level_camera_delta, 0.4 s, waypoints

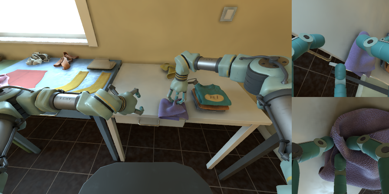R 175 466 499, 0 100 0, -34 0 -94, 21, tips 0 -19 146, 16 9 146, -16 9 146. L -46 397 406, 33 64 69, 28 -77 58, 50, tips 0 33 146, 29 -16 147, -29 -17 147. Base. Head 0 41. Camera 1302, 0 66 75, 100 0 0

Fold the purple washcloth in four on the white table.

R500500496500500500528t500489500i510506500m485510500 L500500500500500500499t500500501i500500500m500500500 B500500500 E500500
